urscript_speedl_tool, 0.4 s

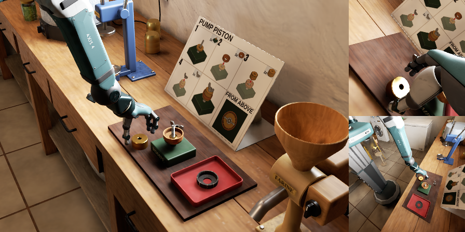R -102 750 976, 0 100 0, 71 0 71, 74, tips 16 2 125, 21 91 126, 4 91 126. Camera 803, 0 57 82, 100 0 0

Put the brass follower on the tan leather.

speedl(in_tool([0.000, 0.000, 0.022, 0.00, 0.00, 0.00]), a=5)
rq_move(92)
set_thumb([-0.001, 0.016, 0.000])
set_index([0.000, -0.014, 0.000])
set_middle([0.000, -0.019, 0.000])
